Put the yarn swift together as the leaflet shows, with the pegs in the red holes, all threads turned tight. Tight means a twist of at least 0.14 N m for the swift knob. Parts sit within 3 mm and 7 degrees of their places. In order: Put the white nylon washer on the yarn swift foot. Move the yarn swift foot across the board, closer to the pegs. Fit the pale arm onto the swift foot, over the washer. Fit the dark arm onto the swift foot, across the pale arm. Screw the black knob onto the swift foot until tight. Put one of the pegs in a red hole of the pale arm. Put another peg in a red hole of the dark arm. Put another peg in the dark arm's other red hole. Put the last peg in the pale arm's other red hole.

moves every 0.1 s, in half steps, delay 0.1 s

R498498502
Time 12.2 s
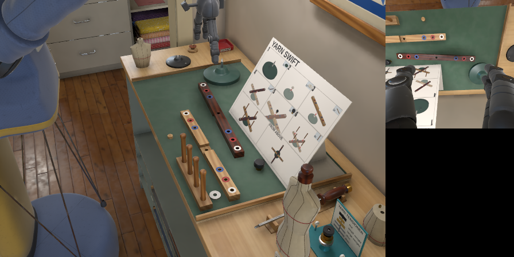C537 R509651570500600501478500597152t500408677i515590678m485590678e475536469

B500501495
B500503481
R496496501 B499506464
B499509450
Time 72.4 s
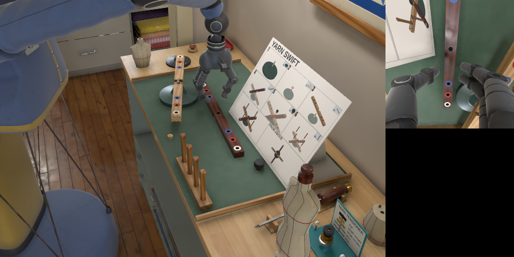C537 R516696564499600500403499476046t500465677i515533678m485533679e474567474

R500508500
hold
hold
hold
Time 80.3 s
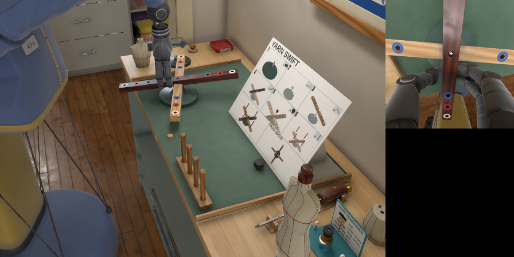C537 R472694587504600500499500400025t500475676i515523677m485524678e470551496

R498498501
hold
hold
hold
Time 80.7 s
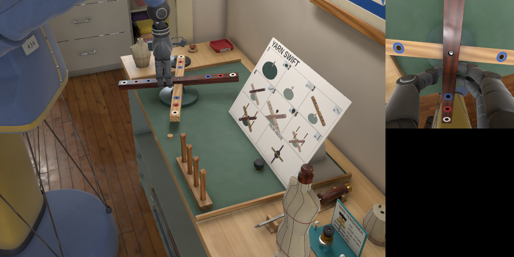C537 R472693588504600500499500400026t500475676i515523677m485524677e470551495

R500498500
R499498498
hold
hold
R499502503
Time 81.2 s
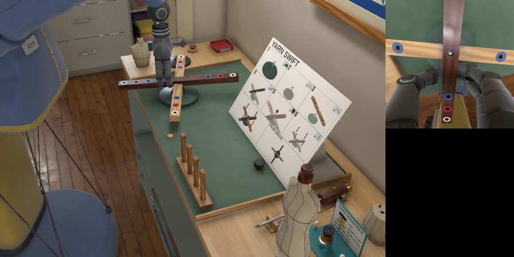C537 R472693587504600500499500400026t500475676i515523677m485524677e470551495

R499504503
R498508501
R498510501
R501510502
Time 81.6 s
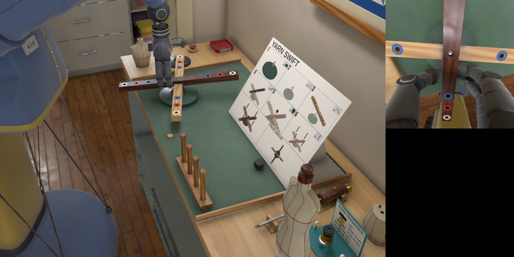C537 R472694587504600500499500400025t500475676i515523677m485524677e470551495

R499496503500500500500
hold
hold
hold
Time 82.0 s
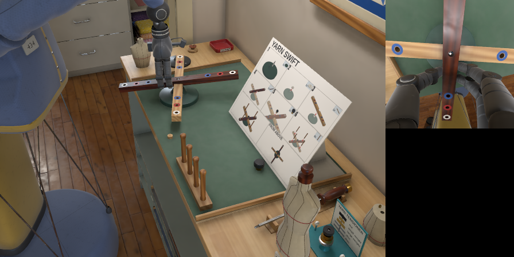C537 R472694587505600500499500400025t500475676i515524677m485524677e470551495

hold
hold
R501496502500500504500
R501494502499500507500
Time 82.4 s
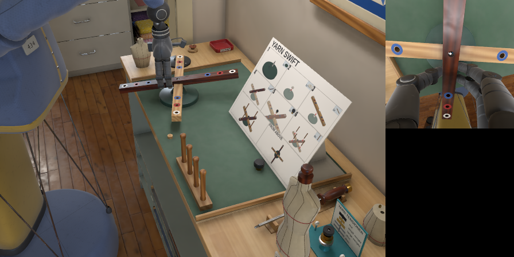C537 R472694587504600500499500400025t500475676i515524677m485524677e470551495

R502490504500500509500
R500488504501500511500
R500490504500500509500
R499492503499500507500
